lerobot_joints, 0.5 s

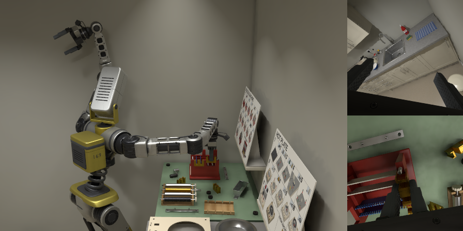R joints 95 50 -90 77 -87 94 73, 519 -324 989, 0 1 -100, -72 -70 0, 17. L joints 150 -9 11 42 15 104 119, -21 277 1624, -78 47 -42, 59 31 -75, 110. Torso joints 407. Base. Camera -906 -1544 1806, 65 70 -29, 73 -68 -1
{"right_j1.pos": 94.6, "right_j2.pos": 50.3, "right_j3.pos": -90.3, "right_j4.pos": 77.3, "right_j5.pos": -87.4, "right_j6.pos": 93.8, "right_j7.pos": 72.9, "right_grip.pos": 16, "left_j1.pos": 150.1, "left_j2.pos": -8.8, "left_j3.pos": 11.1, "left_j4.pos": 42.4, "left_j5.pos": 14.9, "left_j6.pos": 104.3, "left_j7.pos": 119.4, "left_grip.pos": 100, "t1.pos": 407.2, "forward.pos": 0.0, "left.pos": 0.0, "turn_left.pos": 0.0}

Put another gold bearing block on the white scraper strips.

{"right_j1.pos": 93.4, "right_j2.pos": 50.6, "right_j3.pos": -90.5, "right_j4.pos": 78.0, "right_j5.pos": -88.0, "right_j6.pos": 92.4, "right_j7.pos": 73.1, "right_grip.pos": 0, "left_j1.pos": 150.1, "left_j2.pos": -8.8, "left_j3.pos": 11.1, "left_j4.pos": 42.5, "left_j5.pos": 14.9, "left_j6.pos": 104.2, "left_j7.pos": 119.3, "left_grip.pos": 100, "t1.pos": 407.2, "forward.pos": -0.1, "left.pos": 0.0, "turn_left.pos": 0.0}
